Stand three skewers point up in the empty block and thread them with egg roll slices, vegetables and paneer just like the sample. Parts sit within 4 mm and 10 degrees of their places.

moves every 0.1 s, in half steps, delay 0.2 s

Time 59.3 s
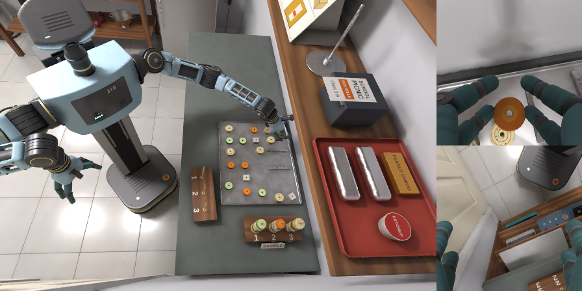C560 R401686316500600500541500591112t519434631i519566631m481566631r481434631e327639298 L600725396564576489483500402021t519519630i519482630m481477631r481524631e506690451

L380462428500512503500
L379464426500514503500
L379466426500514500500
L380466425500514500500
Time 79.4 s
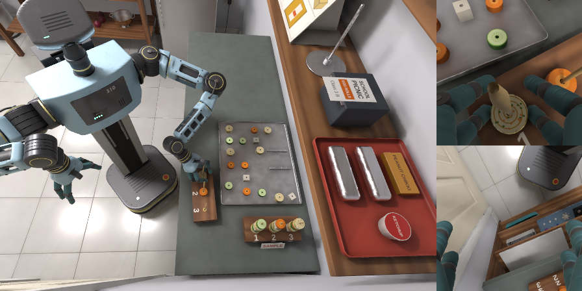C560 R401686315500600500541500591112t519434631i519566631m481566631r481434631e327639298 L505737344559577474460500408028t519522630i519478631m481474631r481526631e511675422

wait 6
Lt500502500i500498500m500503499r500497499
L498500501t500506501i500494501m500498500r500502500
Lt500510501i500490501m500493500r500506500
Lt500510501i500489500m500492500r500507500
Lr500506500
Li500496500
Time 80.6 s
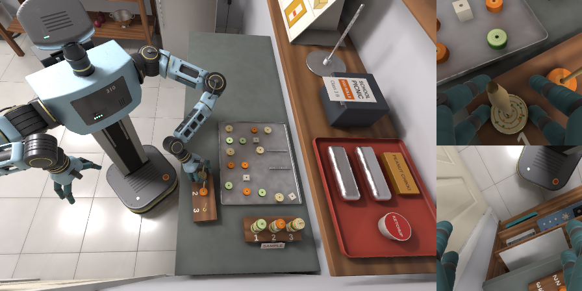C560 R401686316500600500541500591112t519434631i519566631m481566631r481434631e327639298 L505737344559577475461500408041t519530631i519472631m481471631r481529631e511675422

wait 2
L500494503
L500486503
L501458502
L504424499e508462504
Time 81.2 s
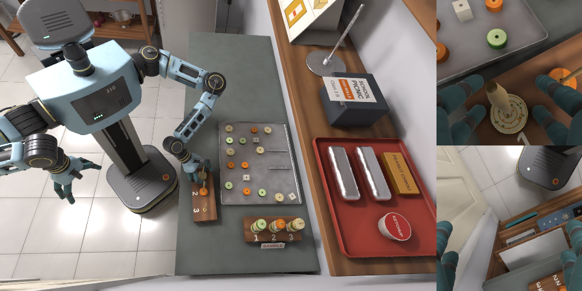C560 R401686315500600500541500591112t519434631i519566631m481566631r481434631e327639298 L505737344559577475460500408052t519534631i519466631m481466631r481534631e511675422

L510392497
L516372495
L524368499
L536370508
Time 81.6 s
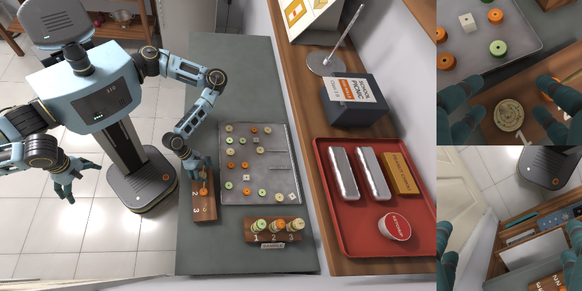C560 R401686316500600500541500591112t519434631i519566631m481566631r481434631e327639298 L506727344559576474460500408052t519534631i519466631m481466631r481534631e512670423

L555406529500496500500
L575454556500494500500
L589504578500490500500
L596534588500488500500
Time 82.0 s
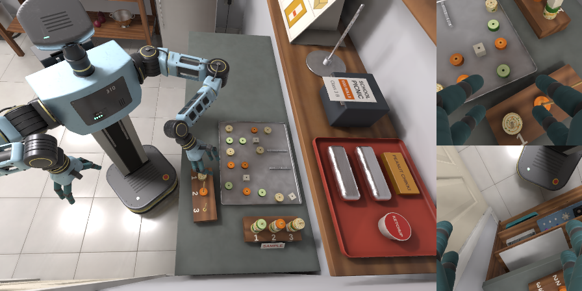C560 R401686315500600500541500591112t519434631i519566631m481566631r481434631e327639298 L512706345559577474461500408052t519534631i519466631m481466631r481534631e513662427

L595550589502486499500
L594558587502484499500
L591560587502484499500
L591560587499482498500
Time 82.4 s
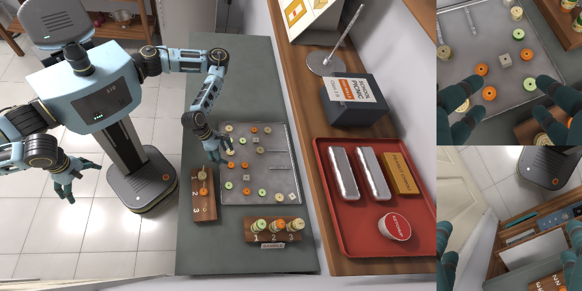C560 R401686316500600500541500591112t519434631i519566631m481566631r481434631e327639298 L527709358560577478466500406052t519534631i519466631m481466631r481534631e513663444

L591560587499482498500
L590560585499482498500
L590560585500484500500
L590560585500484500500
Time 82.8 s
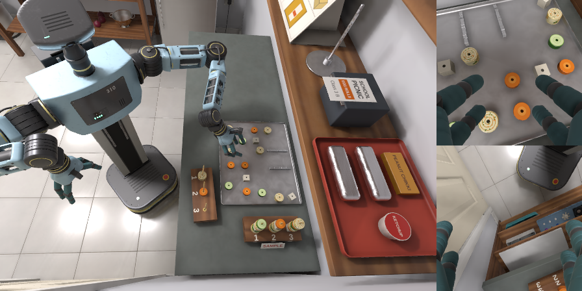C560 R401686316500600500541500591112t519434631i519566631m481566631r481434631e327639298 L543719372562577484476500403052t519534631i519466631m481466631r481534631e510665457

L590560585500484500500
L591560587502484499500
L586556580502486499500e496500511
L577550572500490497500
